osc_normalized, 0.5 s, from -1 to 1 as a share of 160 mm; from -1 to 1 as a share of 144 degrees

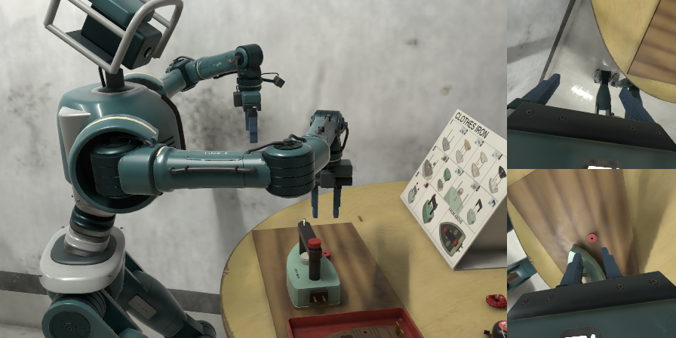R 473 -45 909, -1 0 -100, 99 -14 -1, 36. L 341 297 1009, 0 1 -100, 0 -100 -1, 110. Base. Camera 203 -1235 1467, 9 93 -35, 99 -10 -4

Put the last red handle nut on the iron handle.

[0.000, 0.000, -0.428, 0.000, 0.000, 0.000, 0.35, 0.000, 0.000, 0.000, 0.000, 0.000, 0.000, -1.00, 0.000, 0.000, 0.000]
